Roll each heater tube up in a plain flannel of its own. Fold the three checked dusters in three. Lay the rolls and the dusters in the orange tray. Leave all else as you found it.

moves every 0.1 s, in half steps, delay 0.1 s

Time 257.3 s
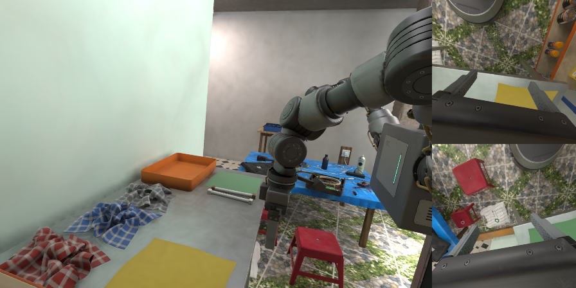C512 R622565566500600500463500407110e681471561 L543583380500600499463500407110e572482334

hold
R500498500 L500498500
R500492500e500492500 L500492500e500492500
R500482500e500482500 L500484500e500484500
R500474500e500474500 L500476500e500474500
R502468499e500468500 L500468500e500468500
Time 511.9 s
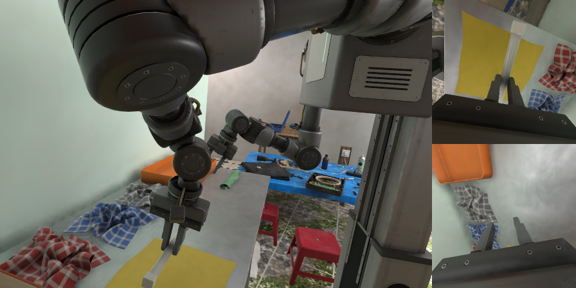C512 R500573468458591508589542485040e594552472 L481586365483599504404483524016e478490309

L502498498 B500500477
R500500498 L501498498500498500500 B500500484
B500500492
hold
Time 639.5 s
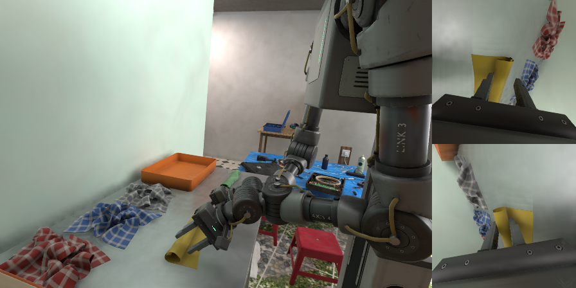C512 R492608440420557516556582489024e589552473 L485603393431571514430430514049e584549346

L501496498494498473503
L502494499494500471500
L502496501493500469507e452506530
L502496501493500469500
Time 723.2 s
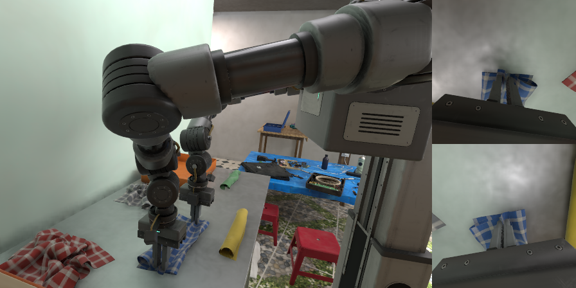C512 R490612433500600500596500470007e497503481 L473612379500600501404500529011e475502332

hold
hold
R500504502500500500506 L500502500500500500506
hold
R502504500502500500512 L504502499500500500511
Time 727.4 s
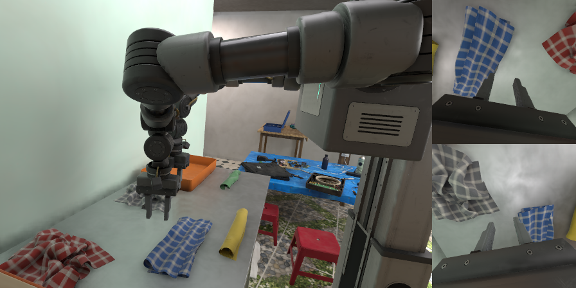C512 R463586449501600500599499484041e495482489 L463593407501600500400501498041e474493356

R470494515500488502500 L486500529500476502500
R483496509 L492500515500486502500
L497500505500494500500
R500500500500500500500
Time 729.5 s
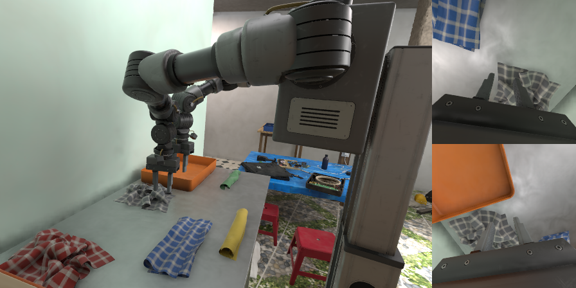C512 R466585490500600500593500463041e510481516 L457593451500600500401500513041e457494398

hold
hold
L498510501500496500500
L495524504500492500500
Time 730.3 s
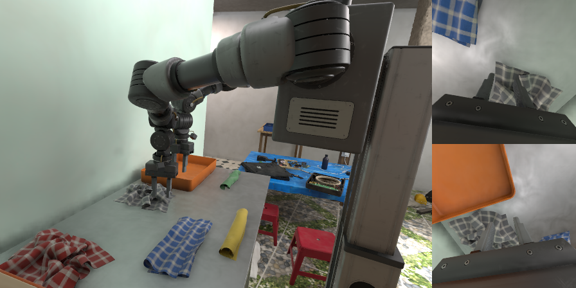C512 R466586491500600500593500463041e510481516 L455600453500600500400500505041e460500401

L497536504500494500500
L499528503
L499522503
L500520500
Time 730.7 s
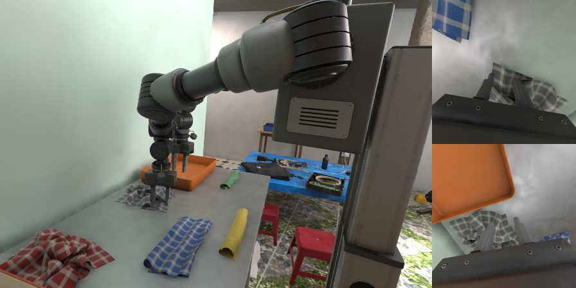C512 R466585491500600500593500463041e510481516 L454609454500600500400500499041e464507404

L499514498
L500510500
L500508500
L502506499
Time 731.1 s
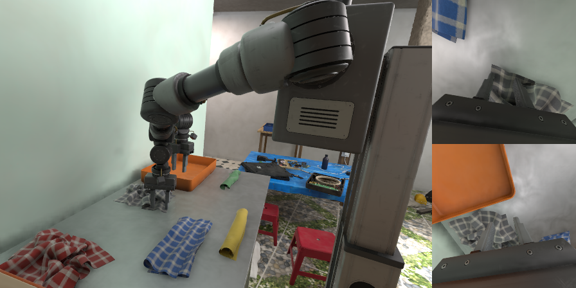C512 R466585491500600500593500463041e510481516 L454612454500600500400500499041e466509404

L502504499
hold
L500504500
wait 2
L502504499500500500496
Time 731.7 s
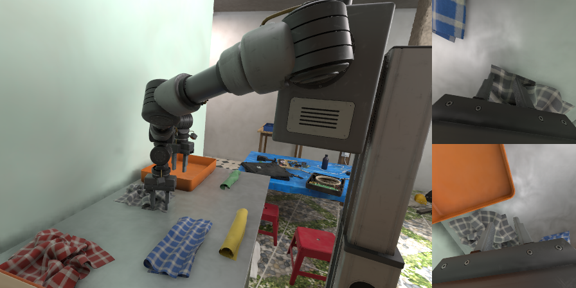C512 R466585491500600500593500463041e510481516 L454612454500600500400500499041e466509405

hold
hold
hold
L500504500500500500496
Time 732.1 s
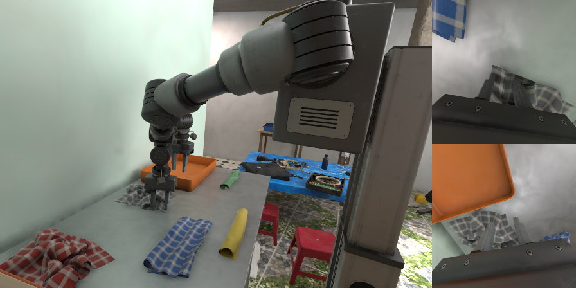C512 R466585491500600500593500463041e510481516 L454612454500600500400500499037e466509404

hold
hold
hold
L500504500500500500493
hold
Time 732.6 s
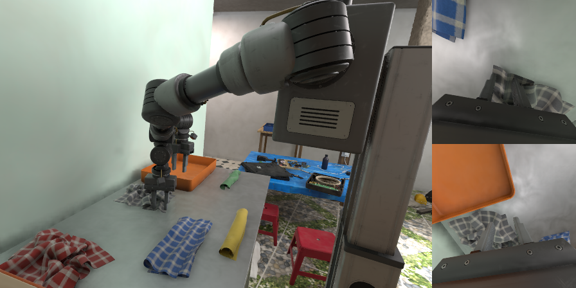C512 R466585491500600500593500463041e510481516 L454612454500600500400500499026e466509405

hold
hold
L502504499500500500497
hold
hold
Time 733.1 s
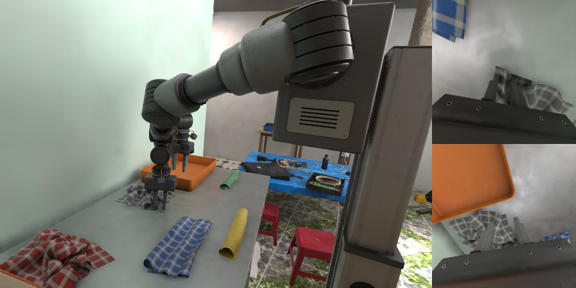C512 R466585491500600500593500463041e510481516 L454612454500600500400500499023e466509404

L499504498500500500496
hold
L500504500500500500496
hold
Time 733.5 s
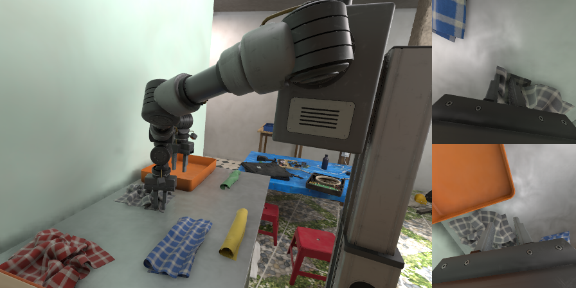C512 R466585491500600500593500463041e510481516 L454612454500600500400500499016e466509404

hold
L502504499500500500496
L502502499
L501502497500500500497
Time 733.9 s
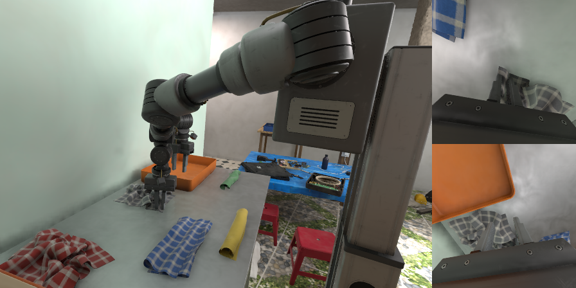C512 R466585491500600500593500463041e510481516 L454612454500600500400500499012e466509404

hold
L500500500
L500500500500500500497
hold
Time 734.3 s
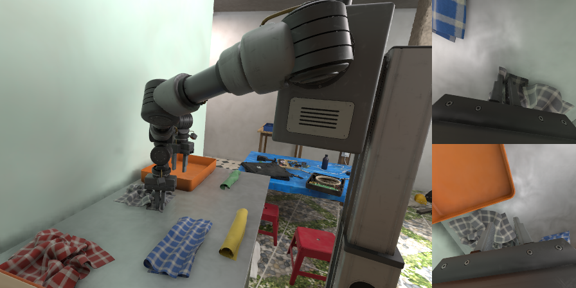C512 R466585491500600500593500463041e510481516 L454612454500600500400500499003e465509404

L500498500500500500497
hold
hold
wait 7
L500494496
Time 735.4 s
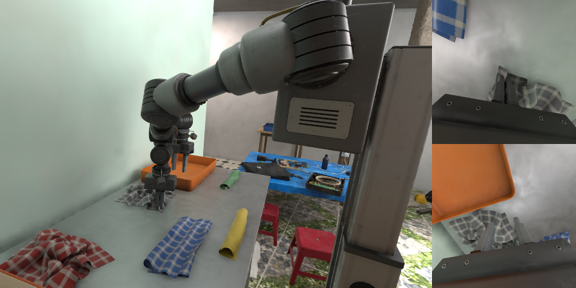C512 R466585491500600500593500463041e510481516 L454612454500600500400500499003e465509404

L498486490
L495482485
L496482482
L495486480500502500500
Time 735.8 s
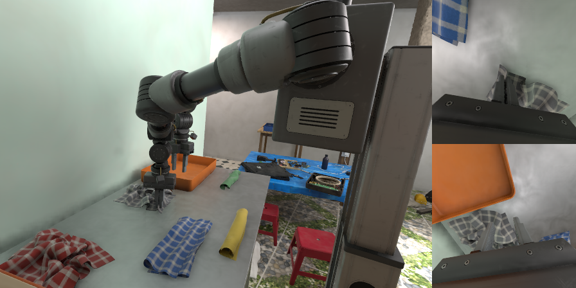C512 R466585491500600500593500463041e510481516 L454609451499600500400499499003e462507400

L493492477500506500500
L493494470500510500500e479486474
L491494467499512498500e479484470
L489494463500514500500e478486473
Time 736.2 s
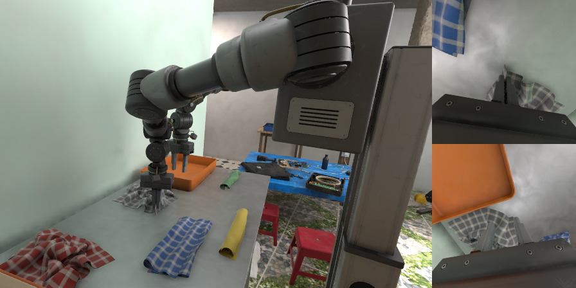C512 R466586491500600500593500463041e510481516 L452607445500600500400500506003e457504395

L490496465500516500500
L491496467500516500500
L491498471500514500500
L494498478500512500500
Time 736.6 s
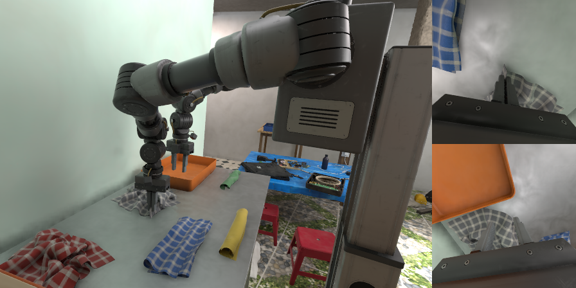C512 R466585491500600500593500463041e510481516 L450607438500600500401500517003e454502389

L496498486500508500500
L499498494
hold
hold
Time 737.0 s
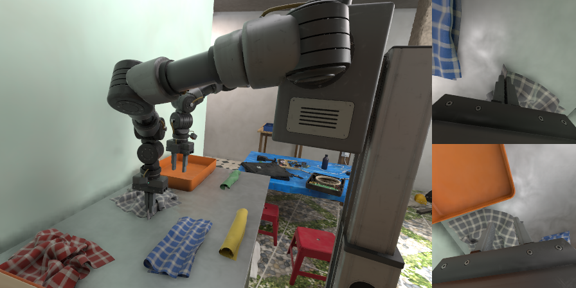C512 R466586491500600500593500463041e510481516 L449606437500600500402500520003e453501387

hold
R501502493500502500495
R502506486501506502500
R502510477502512504493
R503514468503516505493
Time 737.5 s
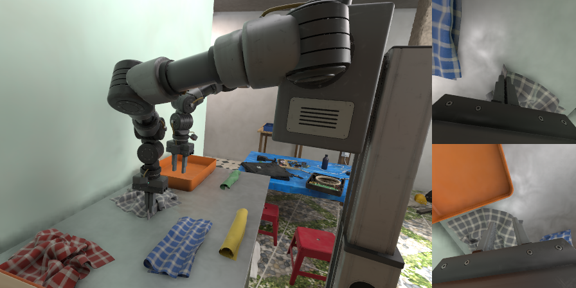C512 R466586489499600500592501460034e510482515 L449606437500600500402500520003e453501387

R505520458504518505500
R505524454504520505493
R506526451503522505500
R504526452503522505493
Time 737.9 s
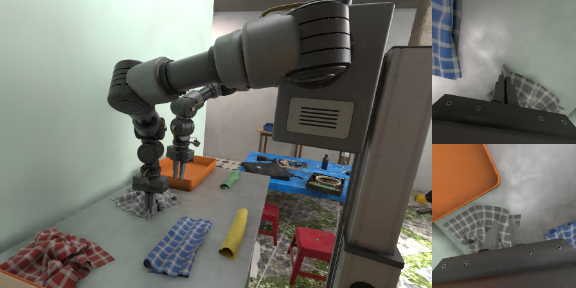C512 R467592479495600504584506446022e508488510 L449606437500600500402500520003e453501387

R506530455503520505500 L500500500
R504530463504518505495
R502530471504514503500
R499528478502508504500
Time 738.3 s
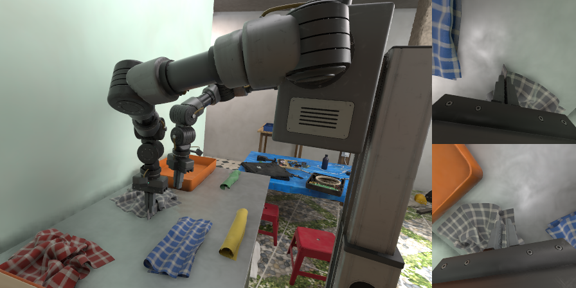C512 R468597471493600507576510436009e506493505 L449606437500600500402500520003e453501387

R499530487
R499532494
R499534498e499522485
R497536499e499520483
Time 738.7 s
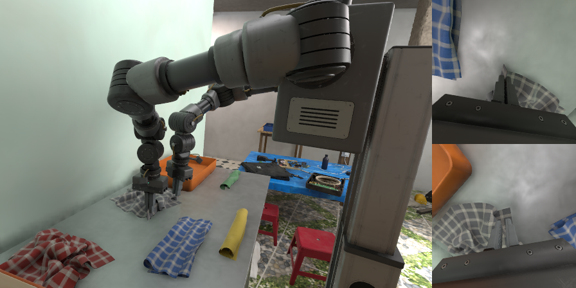C512 R467605468492599507574511434009e506500500 L449606437500600500402500520003e453501387

R496530497
R497524499500502500500
R500518500
R500514500500500500500
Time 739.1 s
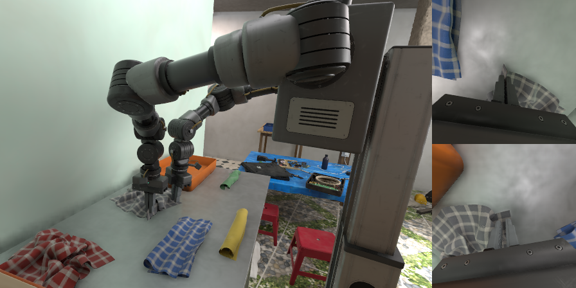C512 R467610468492599507574511434009e506503498 L449606436500600500402500520003e453501387

R500510500
R500508500
hold
R500504500500500500505
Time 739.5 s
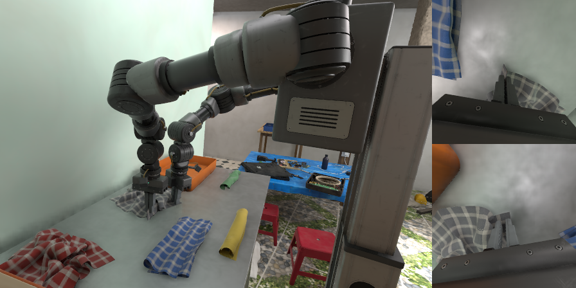C512 R467612468492599507574511434009e506505497 L449606436500600500402500520003e453501387

hold
hold
hold
R502504499500500500505
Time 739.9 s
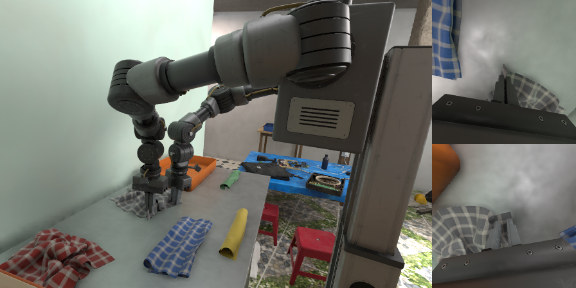C512 R467612468492599507574511434014e506505497 L449606436500600500402500520003e453501387

R501504502
R499504503500500500506
R495504504
R496504506500500500506
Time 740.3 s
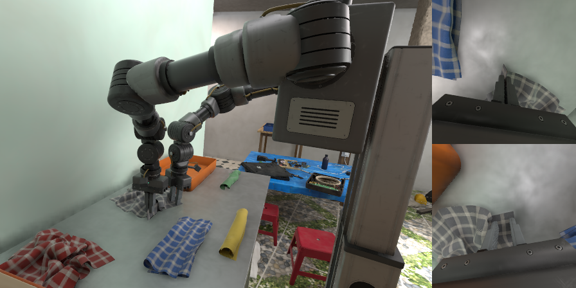C512 R466612468492599507574510434025e506505497 L449606436500600500402500520003e453501387

R493504508
R493504508500500500505
R493504508
R493504508501500502505
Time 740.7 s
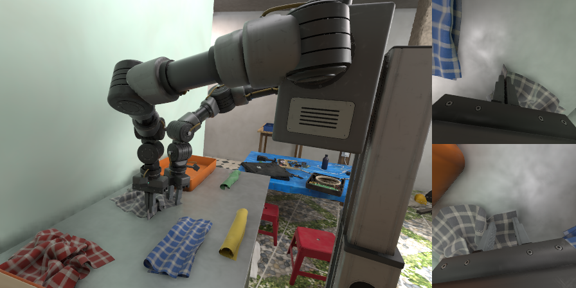C512 R465612470493600506574510434036e506505497 L449606436500600500402500520003e453501387

R494502507
R496504506
R497504504499500498500
R499506503497500495500
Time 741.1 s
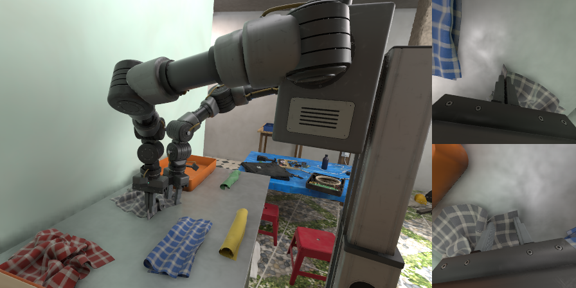C512 R464612471493600506574510434041e506505497 L449606436500600500402500520003e453501387

R501506502494500492500
R501508502492500493500
R501508502494500492500
R501506502495500494500
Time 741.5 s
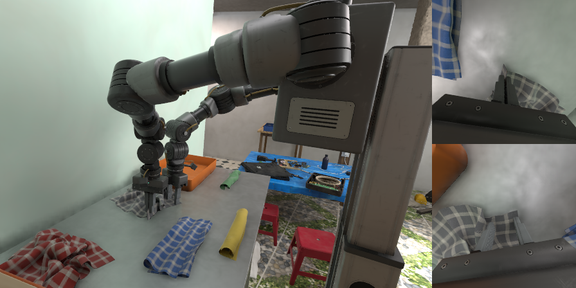C512 R464612471499600501575502434041e506506496 L449606436500600500402500520003e453501387

R500506500
hold
hold
R500506500500500500496
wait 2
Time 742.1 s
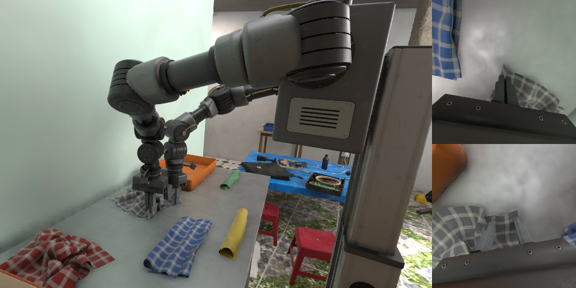C512 R464612471500600500575500434041e506506496 L449606436500600500402500520003e453501387

hold
hold
hold
R500506500500500500497
hold
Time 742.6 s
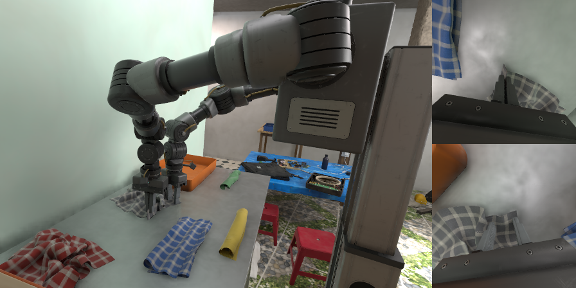C512 R464612471500600500575500434034e506506496 L450606436500600500402500520003e453501387

hold
hold
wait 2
R500506500500500500493
hold
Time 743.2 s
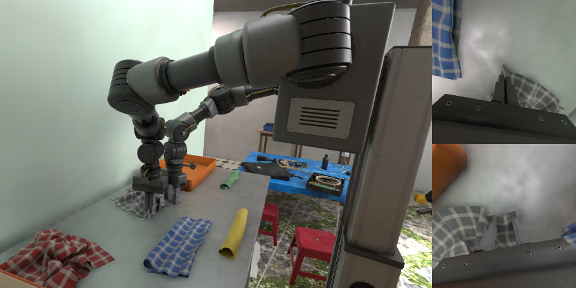C512 R464612471500600500575500434034e506506495 L450606436500600500402500520003e453501387

hold
hold
R500506500500500500496
hold
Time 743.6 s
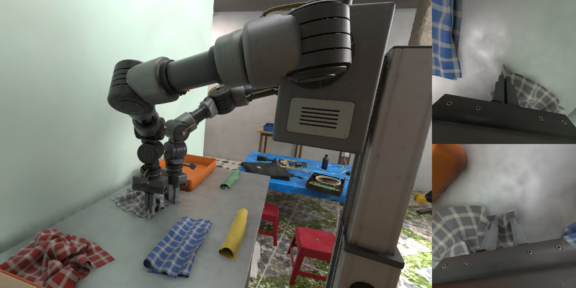C512 R464612471500600500575500433024e506506495 L449606436500600500402500520003e453501387

hold
hold
R502506499500500500496
hold
hold
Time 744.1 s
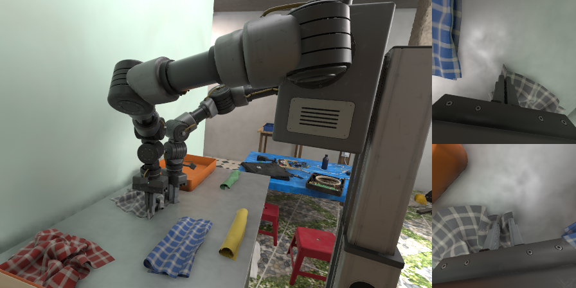C512 R464612471500600500575500433020e506506496 L449606436500600500402500520003e453501387

hold
R500506500500500500496
hold
R500504500
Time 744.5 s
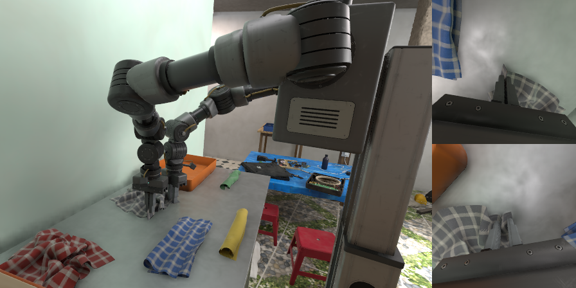C512 R464612471500600500575500433016e506506496 L450606436500600500402500520003e453501387

hold
R500504500500500500496
hold
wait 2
R500502500500500500497
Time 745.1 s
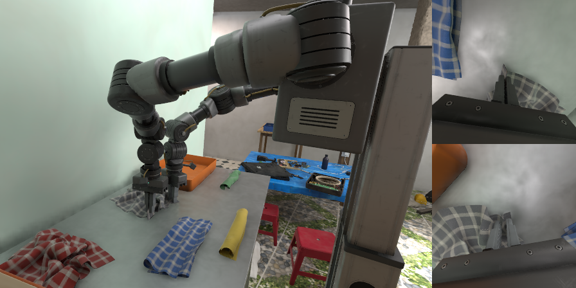C512 R464612471500600500575500433012e506506496 L449606436500600500402500520003e453501387

hold
R500500500500500500497
hold
R500500500500500500504
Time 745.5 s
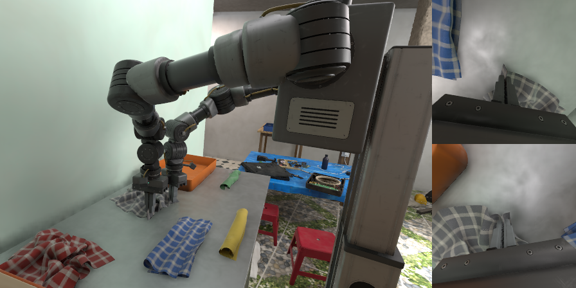C512 R464612471500600500575500434003e506506496 L449606437500600500402500520003e453501387

hold
R500500500500500500497
hold
hold
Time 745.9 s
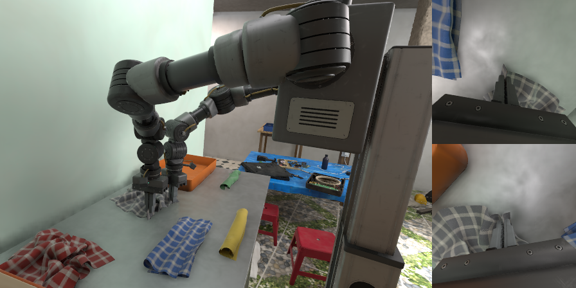C512 R464612471500600500575500434003e506506496 L449606437500600500402500520003e453501387

hold
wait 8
R501494502500492500500 L502498499500502500500
R502488504500484500500 L503496496500504500500
R500482504500474500500 L506492495500506500500
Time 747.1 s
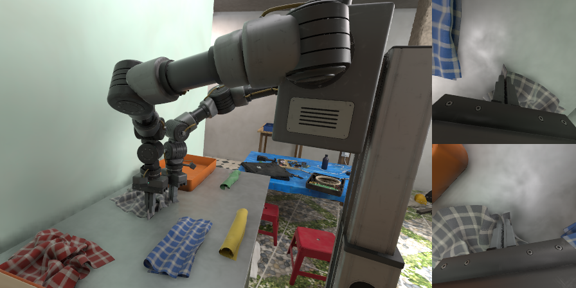C512 R464612471500600500576500435003e506505496 L450606436500600500402500520003e453501387

R503476505500464500500 L508488494500508500500
R502468508500460500500 L509484491500510500500
R502466508499462498500e494458510 L507480492500510500500
R502464508499470498500 L506478495
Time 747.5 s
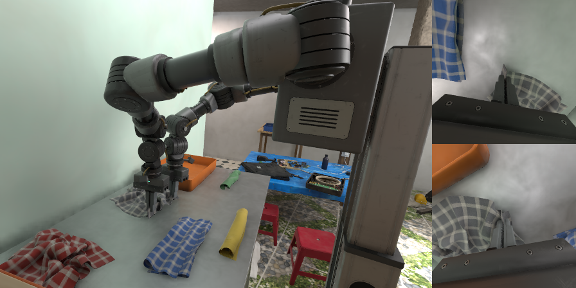C512 R464607472500600500589501455003e505500499 L451604435500600500403500526003e452499385

R501462506500478500500 L504478494500504500500
R500460509500488500500 L501474493
R500458509 L497468495
R500454509 L497460493
